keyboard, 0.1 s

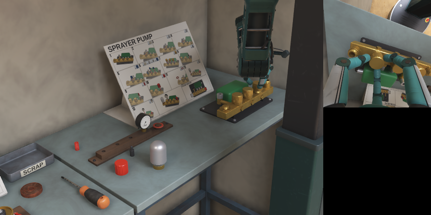R 334 618 1470, 0 100 -1, -83 -1 -55, 37, tips 0 -28 152, 23 13 152, -23 13 152. Base. Camera 707, -1 44 90, 100 3 0

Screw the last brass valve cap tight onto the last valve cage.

> q10 x2 thumb 0 2 0
